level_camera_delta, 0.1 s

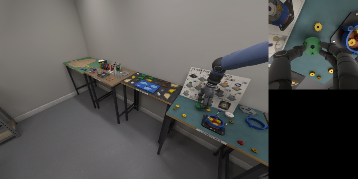R 563 557 603, 0 100 0, -17 0 -99, 42, tips 0 -33 176, 15 32 178, -15 31 178. Base. Camera 614, 0 56 83, 100 1 0

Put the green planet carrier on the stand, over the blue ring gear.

R504473466499503500485t500530488i500477493m500476492 B500500500
